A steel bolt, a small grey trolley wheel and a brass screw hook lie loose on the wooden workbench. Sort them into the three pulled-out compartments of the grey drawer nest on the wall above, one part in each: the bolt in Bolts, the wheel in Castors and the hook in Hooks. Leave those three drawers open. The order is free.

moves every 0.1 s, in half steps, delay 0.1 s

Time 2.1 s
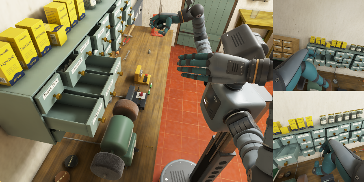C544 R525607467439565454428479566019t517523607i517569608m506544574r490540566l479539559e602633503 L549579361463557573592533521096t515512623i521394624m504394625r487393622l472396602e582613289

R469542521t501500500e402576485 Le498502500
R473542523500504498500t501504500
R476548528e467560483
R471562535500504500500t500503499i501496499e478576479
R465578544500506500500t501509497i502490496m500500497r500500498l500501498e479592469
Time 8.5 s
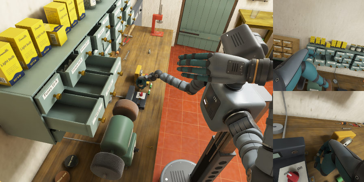C544 R511747513469593481438495578000t518535606i519554608m506543571r490540563l479540557e598705467 L549579361463557573592533521096t515512623i521394624m504394625r487393622l472396602e582613289

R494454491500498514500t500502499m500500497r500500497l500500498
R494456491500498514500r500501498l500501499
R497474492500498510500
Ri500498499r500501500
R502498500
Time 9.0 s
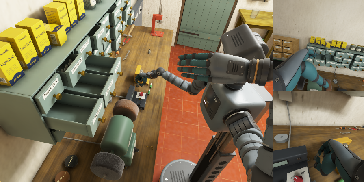C544 R510738511459589480437488577000t518534606i519554608m506544567r490541560l478541554e600705466 L549579361463557573592533521096t515512623i521394624m504394625r487393622l472396602e582613289

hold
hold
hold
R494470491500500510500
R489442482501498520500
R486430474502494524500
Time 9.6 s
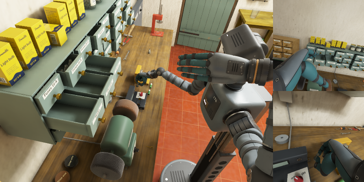C544 R509735511457588480437487577000t518534606i519554608m506543567r490541560l478541554e601705466 L549579361463557573592533521096t515512623i521394624m504394625r487393622l472396602e582613289

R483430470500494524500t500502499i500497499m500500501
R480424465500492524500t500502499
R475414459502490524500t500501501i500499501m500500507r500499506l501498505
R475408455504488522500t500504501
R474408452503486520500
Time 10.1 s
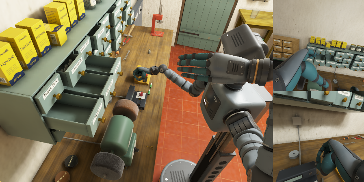C544 R503714502439576478437471572000t518537605i519551607m506543569r490541561l479540555e602706463 L549579361463557573592533521096t515512623i521394624m504394625r487393622l472396602e582613289

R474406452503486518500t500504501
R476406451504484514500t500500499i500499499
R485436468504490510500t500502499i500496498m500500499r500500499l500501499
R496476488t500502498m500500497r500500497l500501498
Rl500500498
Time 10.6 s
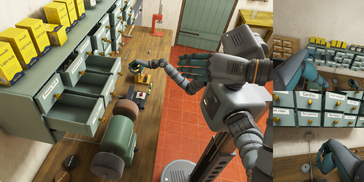C544 R495690490432568473434460563000t518539606i519552608m506543574r490540566l479539559e596705466 L549579361463557573592533521096t515512623i521394624m504394625r487393622l472396602e582613289

Rm500500497r500500497l500500497
R505510503502496500500t500501500i500500499l500500499
R510532511508488499500t500494501i499508500m500500501r500500501l500500501
R518552521512482498500t499486501i498517500m500500502r500500502
R523566527514476498500t500486499i498518500
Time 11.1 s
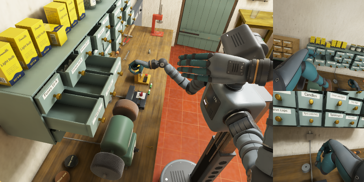C544 R496693491433569472431458559000t517539606i519552608m506543571r490540563l478539557e599704468 L549579361463557573592533521096t515512623i521394624m504394625r487393622l472396602e582613289

R525576530515474495500t499488500m500500502r500500502l500500502
R525578532517472493500m500500502e519480529
R527576532518470489500
R527570528516470487500t500499500i500501500
R527562526516472485500
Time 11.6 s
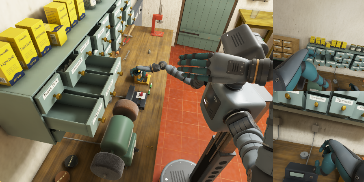C544 R503714499446577467417456534019t516523607i517570608m506543574r490540566l478539559e606699476 L549579361463557573592533521096t515512623i521394624m504394625r487393622l472396602e582613289

R524556524515472481500
R524552521513474480500
R521544519511478480500
R521540515511480480500
R518536513509482482500
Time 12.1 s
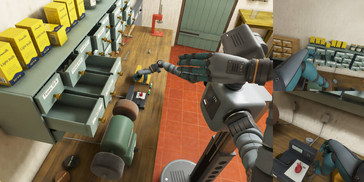C544 R510730506468589466405469507019t517523607i517571608m506543574r490540566l478539559e600693484 L549579361463557573592533521096t515512623i521394624m504394625r487393622l472396602e582613289

R516532510509484482500
R513528508508486485500
R513528506508488485500
R512530502508488485500
R510530500506488487500
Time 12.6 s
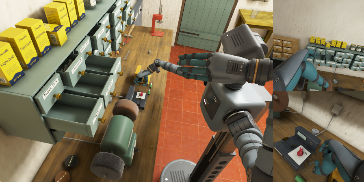C544 R514740509488595470402485490019t517523607i517571608m506543574r490540566l478539559e593688487 L549579361463557573592533521096t515512623i521394624m504394625r487393622l472396602e582613289

R508532501504490489500
R504526499503494491500
R502512498
R504502497502498500500
hold
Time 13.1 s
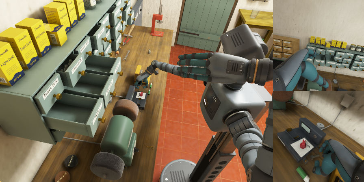C544 R516748510499596473402494483019t517523607i517571608m506543574r490540566l478539559e586686488 L548579361463557573592533521096t515512623i521394624m504394625r487393622l472396602e582613289

hold
hold
hold
R501514496
R499528492
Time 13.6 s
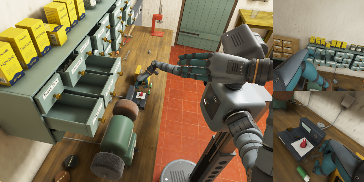C544 R516748510499596474402494482019t517523607i517571608m506543574r490540566l478539559e586686488 L549579361463557573592533521096t515512623i521394624m504394625r487393622l472396602e582613289

R499530492
R499524494
R497520494
R497518494
hold
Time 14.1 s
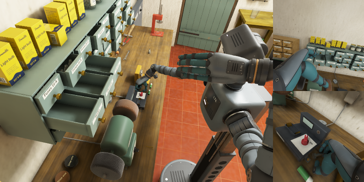C544 R515756509499596473402494482019t517523606i517571608m506543574r490540566l478539559e581687485 L549579361463557573592533521096t515512623i521394624m504394625r487393622l472396602e582613289

hold
hold
Rt500502501i500497500
Rt500505501i500495500
Ri500495500
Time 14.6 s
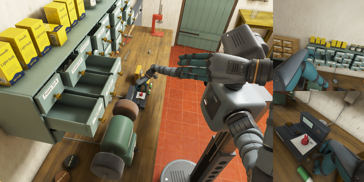C544 R515756509499596474402494482018t517523606i517570608m506543574r490540566l478539559e579686485 L549579361463557573592533521096t515512623i521394624m504394625r487393622l472396602e582613289

Ri501495500
Ri501495500
Ri501495500
Rt500502500i501495500
Rt500503500i500495500
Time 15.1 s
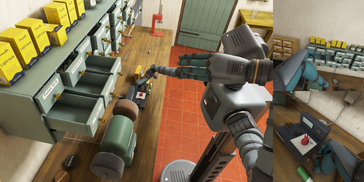C544 R515756509499596474402494482010t518527606i518562608m506543574r490540566l478539559e579686485 L549579361463557573592533521096t515512623i521394624m504394625r487393622l472396602e582613289

Rt500504501i500495500
R504504497t499504501i500495500
Rt500504501i501495500
Rt499505500i500499499
Rt500501499i501498498
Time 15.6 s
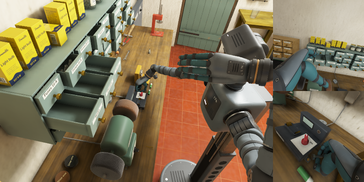C544 R515756509499596474402494482003t518531606i519556609m506543574r490540566l478539559e579686485 L549579361463557573592533521096t515512623i521394624m504394625r487393622l472396602e582613289

Rt500503498i501496497m500500498r500501498l501500498
Rt500504498i501493496m500500497r500500497
Ri501494497m500500497l501501497
Rt500504499i501493497m500500497r500500497
Rt499504499m500500497r500500497l501500498
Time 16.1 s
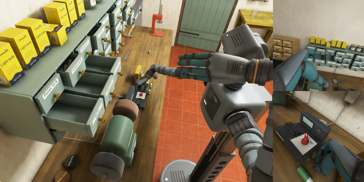C544 R515756509499596474402494482000t519534605i519555607m507543571r490540563l479540557e579686485 L549579361463557573592533521096t515512623i521394624m504394625r487393622l472396602e582613289

Rm500500497l500500498
R504500497m500500497r500500497l500500498
R502492500498500502500
R500480502499500504500m500500497r500501497l500501498
R499470504499502508500t499503498i501494497m500500497l500501498
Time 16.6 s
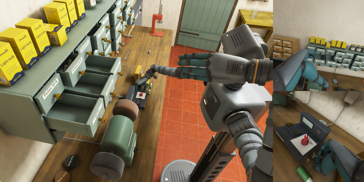C544 R515755509498596473402493482000t518534606i519555608m507544567r490540559l479540554e579686485 L548579361463557573592533521096t515512623i521394624m504394625r487393622l472396602e582613289

R500466502498502512500t500501499i501496498l500501498
R500466500496502515500t499500499m500501499r499502499
R498466498498502514500m500501501r499501501l500500501
R495468497498502514500
R493470497498502512500i500497498m500500502
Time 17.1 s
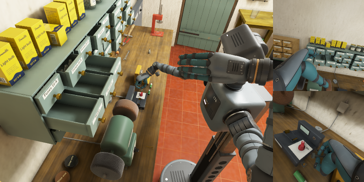C544 R513746509486595472403481484001t518533606i519555608m507544565r490542558l478541553e586688486 L549579361463557573592533521096t515512623i521394624m504394625r487393622l472396602e582613289

R498482498499500508500
hold
hold
R497482496497502509500
R493464493497502517500
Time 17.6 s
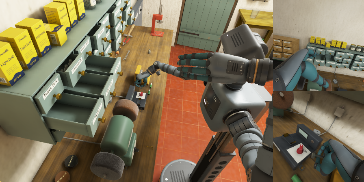C544 R512743509481594471404476484001t518533606i519555608m507544566r490542559l478541553e588689486 L549579361463557573592533521096t515512623i521394624m504394625r487393622l472396602e582613289

R490456489497502521500
R488452486497502521500
R485444480496502525500
R479436473497502529500
R476426465495502529500
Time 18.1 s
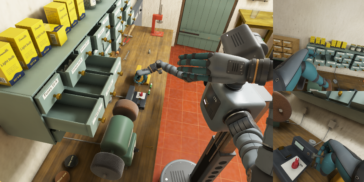C544 R507729506461586468411455487001t518533606i519555608m507544566r490542559l478541553e594692484 L549579361463557573592533521096t515512623i521394624m504394625r487393622l472396602e582613289

R473416460495500529500e512514484
R473410456497498529500t500502499i501496498
R475410455498496525500i501495498m500500499
R477410455497494519500t500503498m500500498r500501499l501500499
R477406455497492517500t500503498i501494497r500501498l500501498
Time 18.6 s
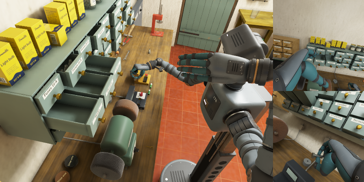C544 R499706495441573465426434488001t518534606i519555608m507544566r490542559l478541553e596696479 L549579361463557573592533521096t515512623i521394624m504394625r487393622l472396602e582613289

R477406455498492512500t500504498m500501498
R477406455500492510500i501493496m500501498
R479408455499490508500t499503498i501494496r500500499
R480406453501490508500t499501499i501496498
R480406453501490506500t499500499i500497498m500499501r500500501l501499501e470466527
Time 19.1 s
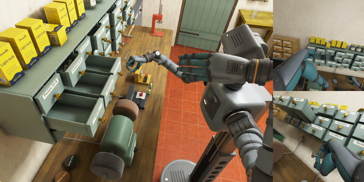C544 R491680482437567459434427483001t519534606i519555608m507545563r490543556l478542551e591693482 L549579361463557573592533521096t515512623i521394624m504394625r487393622l472396602e582613289

R480406453501490504500i501497498m500499503
R482404452501490504500r500499502l501499502
R484406450501492504500t500502499
R485408448503492504500t500501499m500500501
R487408447503492504500t500502499r500500501
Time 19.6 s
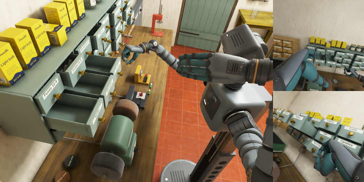C544 R486654469439565455438425476001t518534606i519555608m507544566r490542558l479541553e582682489 L549579361463557573592533521096t515512623i521394624m504394625r487393622l472396602e582613289

R487408445501494504500i500496498
R489408443501494504500t500503499m500500499r500501499l500500499
R490410439503494506500t500503498i501495497m500501498r500501498
R490414437503496506500i501494497l500501498
R487418431503496506500t499504497i501493496m500501498r500501498
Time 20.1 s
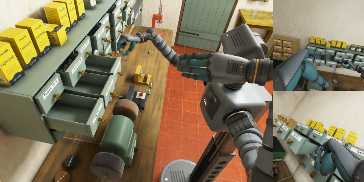C544 R482629453440565453442424470001t519534606i519555608m507545565r490542558l478541553e569667492 L549579361463557573592533521096t515512623i521394624m504394625r487393622l472396602e582613289

R486422425505496503500
R483432418505498503500
R482444412505498505500m500500499
R476460405507498505500
R472470401507500503500t500502499i501495497l500500499
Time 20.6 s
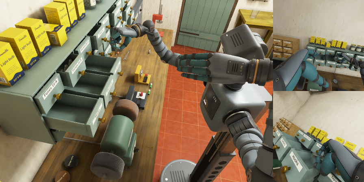C544 R476612431440565454445425465000t518535606i519555608m507545563r490543556l478542551e552654483 L549579361463557573592533521096t515512623i521394624m504394625r487393622l472396602e582613289

R470480400507500503500
R468488400509500505500
R468494400509500505500t499503498i501494497
R468498400509502503500t499504498
R468500400509502503500
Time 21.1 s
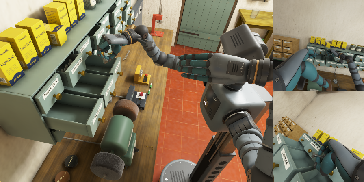C544 R466608403438568460446427458001t519534606i519555608m507545563r490543556l478542551e539646465 L549579361463557573592533521096t515512623i521394624m504394625r487393622l472396602e583613289

R468504402511502502500
R468508402511504502500
R469512406511506502500
R472516413510506500500
R473518423510504500500
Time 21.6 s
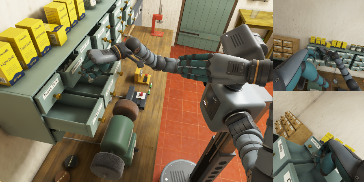C544 R456611376436571470445431453001t518534606i519555608m507545563r490543556l478542551e533638443 L549579360463557573592533521096t515512623i521394624m504394625r487393622l472396602e583613289

R477522435510504500500
R481526446510506498500e510472440
R485526460508506499500e510472452
R490522473506504499500e510478464
R496514486t500503498e509488478
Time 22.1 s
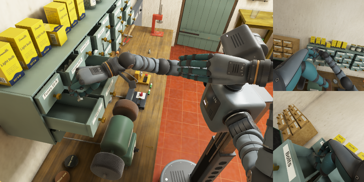C544 R450617360436574480442436449001t518534606i519555608m507545563r490543556l478542551e535630425 L549579360463557573592533521096t515512623i521394624m504394625r487393622l472396602e583613290

R500506498500502500500t500501499i501496498l501500501e504492489
Rt500500499i501497498m500499502r500499501
Rm500499503r500499502l501499502
Rl500499502
Rm500500502r500499502
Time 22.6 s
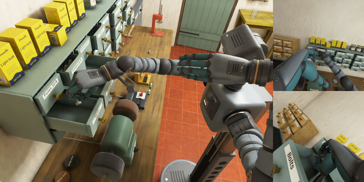C544 R449619358436575481441437449001t519534606i519555608m507544565r490542558l479541552e536628423 L549579361463557573592533521096t515512623i521394624m504394625r487393622l472396602e583612289

hold
hold
R507500505
R508500509
hold
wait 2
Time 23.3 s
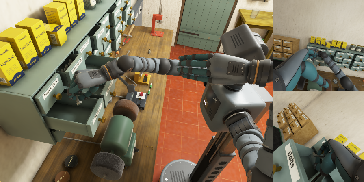C544 R449619359436575481441437449001t518534606i519555608m507544566r490542559l478541553e535629424 L549579360463557573592533521096t515512623i521394624m504394625r487393622l472396602e583613289

R499516496504502497500
R494534489505504495500e508490472
R492538489507506493500e513486466
R491534497507506493500m500500501l501500501e512490464
R496536501507506493500e511494468
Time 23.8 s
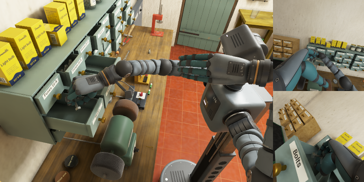C544 R447625357439578486438441448001t518534606i519555608m507544566r490542559l478541553e537627420 L549579360463557573592533521096t515512623i521394624m504394625r487393622l472396602e583613289

R497536505507506493500e513496466
R499532508507504493500e511496468
R503528508507504493500
R507522507507504495500
R509518507505502495500
